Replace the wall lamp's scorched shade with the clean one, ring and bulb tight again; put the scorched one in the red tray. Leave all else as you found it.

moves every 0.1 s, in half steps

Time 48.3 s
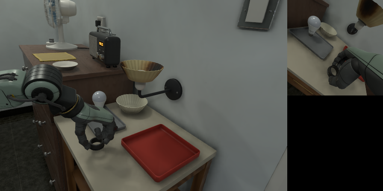C524 R469596365501600501576498565040t520529648i530588649m508588649r487549575e365540318

R502396505511502488500t500501500i500498500m500499500r500501497
R505392507512502486500t501509498i499495499m500496499
R508394514510502487500t501517497i499492499m500492498r500501498
R511396518510500487500t501516497i499492499r500501497
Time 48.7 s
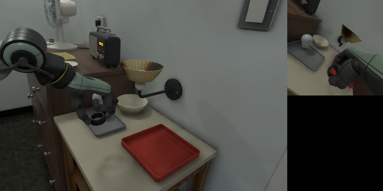C524 R470570367513599509577484562039t520529648i530587650m508587649r487550572e363541317

R513396521512500486500t501517496i499490498m500490497
R516398525512502486500i499489498r500501497
R518398529512502486500m499490498
R519402531510502487500t501517496
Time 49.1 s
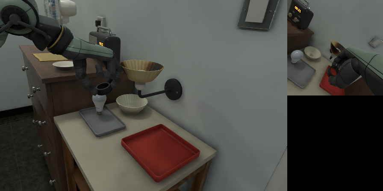C524 R474547373523596518575471560038t520529648i531586650m508586649r487551568e368540319

R523406533510502487500
R523410533512500486500
R524434532512500486500
R526468531511502485500
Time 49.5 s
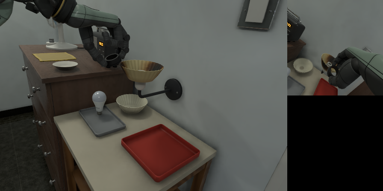C524 R479528381533591526572458556038t519529648i531586650m508586650r487551568e376539322

R524500527509502489500
R520518521508502491500
R515522511506500494500
R507514504
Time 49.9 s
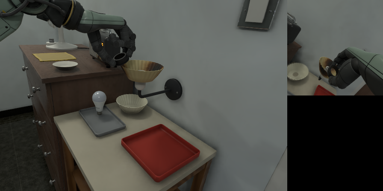C524 R484530386539587530569451553038t519529648i531586650m508585650r487551568e375539322

R502506501501500498500
hold
hold
R502502501
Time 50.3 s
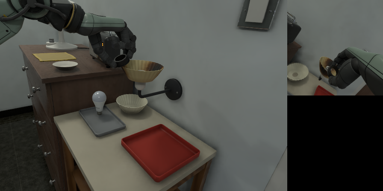C524 R484530386540587530569450553038t519529648i531586650m508585650r487551568e374539322

R507514504
R513526510
R517536514
R521540516
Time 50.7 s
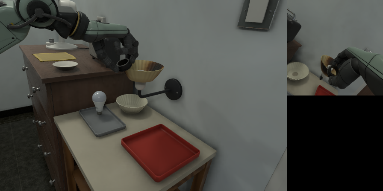C524 R486534387540587530569450553038t519528648i531585650m508585650r487551568e374539323

R517540514
R515534513
R511516509t501511498i500494499m500494499r500501500
R502502501t500506499i500496499m500496499
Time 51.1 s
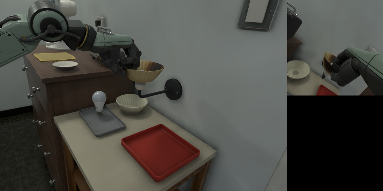C524 R490542390539587530569450553012t521545645i530576648m507576647r487551568e375539323

Rt500505499i500496499m500496499
Rt500500501i500499501m500499501r500500499
Rt499494503i500502502m501502502
Rt499495502i500501501m501501501
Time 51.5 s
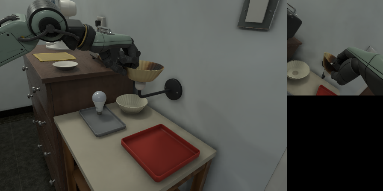C524 R489541390540587530569450553009t520546646i530574649m508574648r487552567e375539323

Rt500499500i500498500m500499500
Rt500503499i500497499m500497499
Rt499494502i501503501m500503502r500499503
Rt499492502i501501501m500501502r500497513
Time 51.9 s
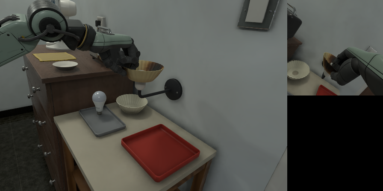C524 R489541390540587530569450553009t520545646i530572648m508573648r487552567e375539323

Ri501499501m500498501
Rt500497501i500496500m500495500
Ri500496500m500495500r500500502
Ri500496500m500496500
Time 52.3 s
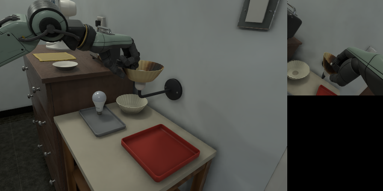C524 R489541390540587530569450553016t519537649i531572650m508571650r487549579e375539323

Rt500502500i500502500m500503500
Ri500504500
hold
R498496499i500501500
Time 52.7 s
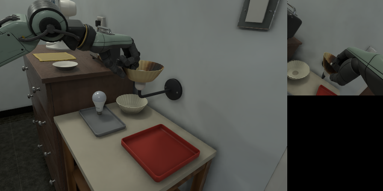C524 R489541390540587530569450553016t519538649i531573650m508573650r487549580e375539323

R495492497
R494486494
R492480493
R489476491
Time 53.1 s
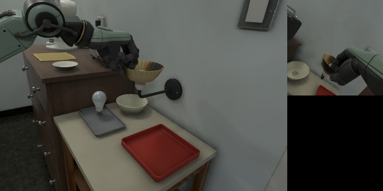C524 R488538389540587530569450553016t519538649i531574650m508573650r487549580e375539323

R487474490
R487472490
R489472491
R492480493
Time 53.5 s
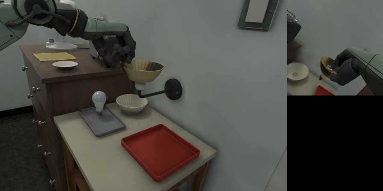C524 R486533387540587530569450553016t519538649i531574650m508573650r487549580e374539322

R495488497
hold
hold
hold
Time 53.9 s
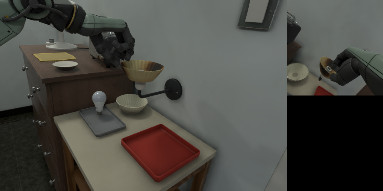C524 R485531386540587530569450553016t519538649i531574650m508573650r487549580e374539322

R489500496
R475504491
R463510488
R455516491
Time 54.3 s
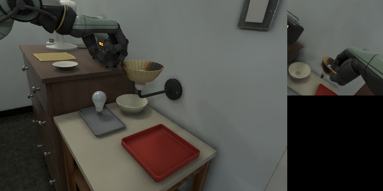C524 R480532385540587530569450553016t519538649i531574650m508573650r487549580e370540321

R454528497
R459542504
R471558516
R479570525
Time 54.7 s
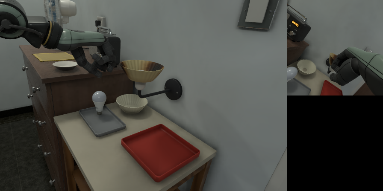C524 R471541386540587530569450553016t519538649i531574650m508573650r487549580e359541316

R485576531
R490576534
R496576532
R500578532
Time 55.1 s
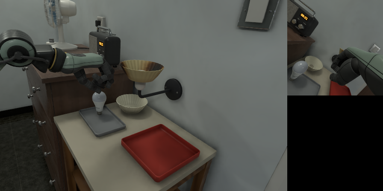C524 R469560393540587530569450553016t519538649i531574650m508573650r487549580e355541314

R505578532
R510576531
R519574527
R526572526
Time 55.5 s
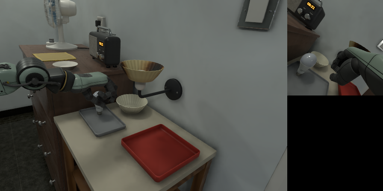C524 R472577400540587530569450553016t519538649i531574650m508573650r487549580e358541316

R527572525
R527570522
R520562514
R510554506
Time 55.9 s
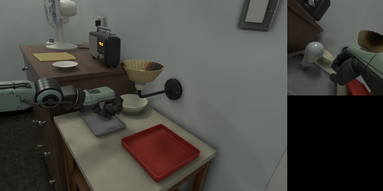C524 R477592404539587530569450553016t519538649i531574650m508573650r487549580e365540321

R503540502
R502528501
R502520501
R500516500
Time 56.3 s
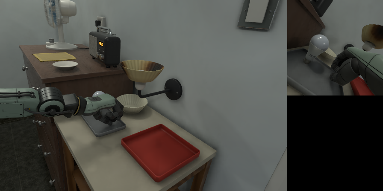C524 R477598405540587530569450553016t519538649i531574650m508573650r487549580e367540322

R500508500
Rt500499500
hold
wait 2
R500500500t500497501
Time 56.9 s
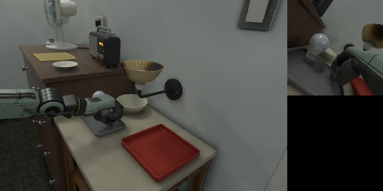C524 R477598405540587530569450553014t519540648i531574650m508573650r487549580e367540323

R502498501t501495501i500502500m500503500
R503496502t501494501
R505496503m500502500
Rt500493500i500503500m500503500
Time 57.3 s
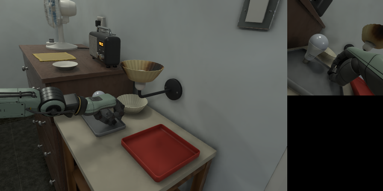C524 R478598405540587530569450553020t520536649i531575650m508576650r487549580e368540323

R503498504t500495500i500502500m500501500
R504498505t500493500i500504500m500504500
Rm500502500
R502500501t500493500i500505500m500505500
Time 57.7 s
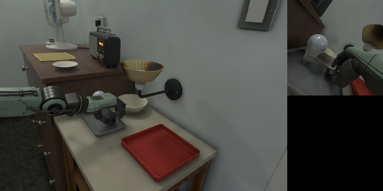C524 R479597406540587530569450553030t520531648i531579650m508580650r487549580e369540323

Rm500503500
Rt500494501
hold
hold
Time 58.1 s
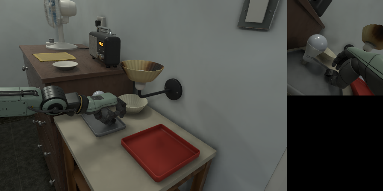C524 R479597406540587530569450553035t520529648i531583650m508582650r487549580e369540323

R500502500
Rt500496501
hold
Rt499497501
R497500498
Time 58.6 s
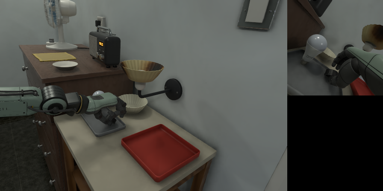C524 R479597406540587530569450553035t520529649i531583650m508582650r487549580e369540323

R493498496499500502500
R489498496498500503500
R485500494497500505500t500498500
R483500493494500506500t500500499
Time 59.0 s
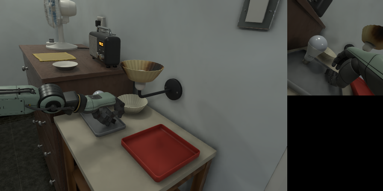C524 R476596405537588529570453553037t519527649i531583650m508583650r487549580e367540322

R483500493494500506500
R485500494496500507500t500501500
R486500492495500509500t500502500
R487500490493500508500
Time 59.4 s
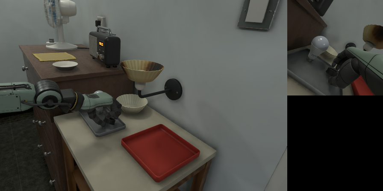C524 R473597403532591525572459555036t519528649i531583650m508583650r487549580e365540321

R487500490494500506500t500502500
R488498493494500506500
R491494495496500507500
R493488496497500505500
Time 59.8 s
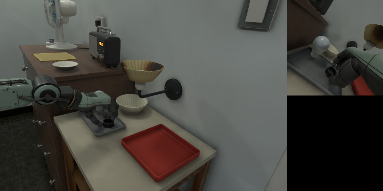C524 R470596401529593522574464557034t519530649i531583650m508583650r487549580e364540320

R495480497
R497472498
R498468499
R500480500
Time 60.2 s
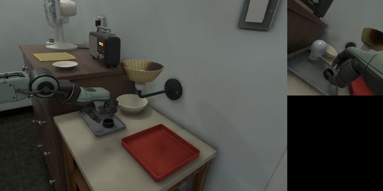C524 R469591400527594521575466557034t519530649i531583650m508583650r487549580e363541320

hold
hold
hold
R498478499t500502500i500499500m500498500
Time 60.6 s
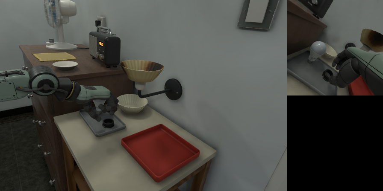C524 R469590400527594521575466557034t519530649i531583650m508582650r487549580e363541320

R497452496501500498500t500505500i500496500m500495500
R495430488502500497500i500496500
R492418482503500495500t500501500i499500500m500499500
R488410473505500496500t500506498i499498499m500498499r500500499
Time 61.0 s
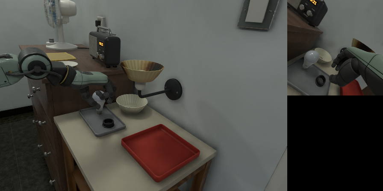C524 R468573397530593523574462556026t520534649i530580650m508578650r487549580e360541318

R487410465505500496500t500501500i500499500m500499500r500499500
R489412462502500497500t500502500i500499500m500499500
R494410462502500497500t500505499i500498500m500497499r500500498
R503410465503500495500t500499500i500499500m500501500r500501500
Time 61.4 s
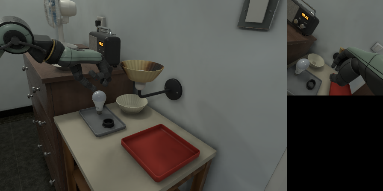C524 R466555390533591525573459555021t520538648i530578650m508577649r487548579e356541315

R513408468503500495500r500500501
R526410474502500497500t500496501m500502501
R536412481502500497500
R544422488503500495500
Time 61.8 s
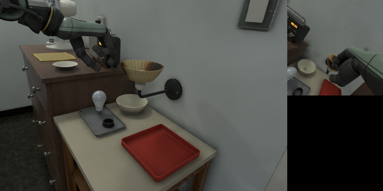C524 R472533384536589527571454554024t520535649i530578650m508578650r487548580e364540319

R548436492503500495500
R546464500505500496500
R542494507
R532516509502500497500
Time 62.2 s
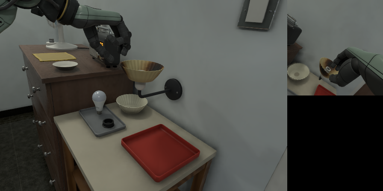C524 R481527384538588530570452553024t520535649i530578650m508578650r487548580e374539322

R520522509
R509518505
R503508502
hold
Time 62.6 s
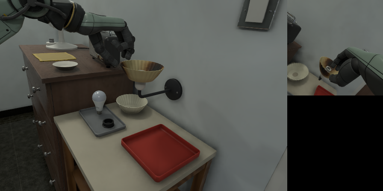C524 R484530386539587530569450553024t520535649i530578650m508578650r487548580e374539322

hold
hold
R506514506
R515528511
R519538515501500498500
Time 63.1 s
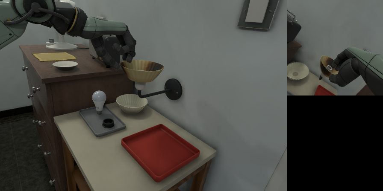C524 R486533387539587530569451553024t520535649i530578650m508578650r487548580e375539322

R519540515t500502500m500498500
R516534512t500505500i500497500m500495500
R511522509t500505500m500495500
R504512505t500505500i500496500m500495500
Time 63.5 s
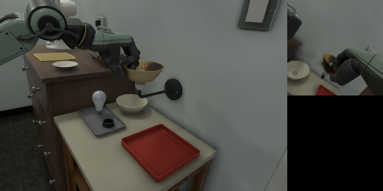C524 R489541390540587530569450553017t520539649i530575650m508574650r487548580e375539323

Rt500504500i500496500m500495500
Rt500504500i500496500m500495500
Rt500504500i500496500m500495500
Rt500504500i500496500m500495500
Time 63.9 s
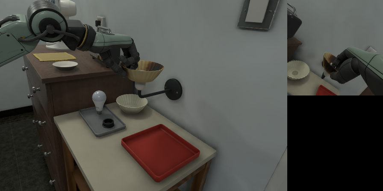C524 R489541390540586530569450553006t520544649i530571650m508568650r487548580e375539323

Rt500505500i500496500m500494500
Rt500500499i500496500m500499499
Rt500500499i500496500m500500499
Ri500496500
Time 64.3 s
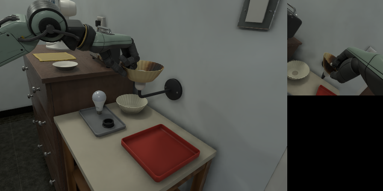C524 R489541390540586530569450553003t520544649i531566650m508566650r487548580e375539323

Rt500503499i500499499m500498499
R500500500501500498500t501511497i499497498m499495498r500501498
R498498499507502492500t501518494i499494497m499492496r500500496
R497496496512502486500t502519493i498492497m499491496
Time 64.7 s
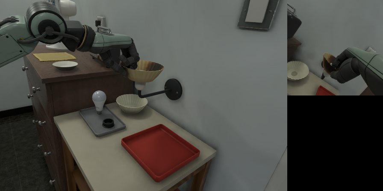C524 R489541390542585532568447551000t520546648i531565649m508565650r487549578e373539322

R497490498515500481500t502517494r500500496
R497484498514498478500r500500497
R497476496513500482500r500500497
R499468497510500487500m499490495r500501497
